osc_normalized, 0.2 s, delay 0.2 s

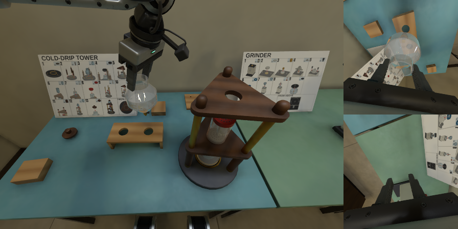R 439 -482 347, -1 -17 -99, 100 -4 0, 38. L 448 96 297, 17 33 -93, -89 47 0, 54. Base. Head 0 46. Camera 120 0 495, 69 0 -72, 0 -100 0

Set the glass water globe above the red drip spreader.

[0.000, 0.000, 0.000, 0.000, 0.000, 0.000, 0.30, -0.011, -0.110, 0.312, 0.003, 0.005, -0.368, 0.11, 0.000, 0.000, 0.000, 0.000, 0.000]
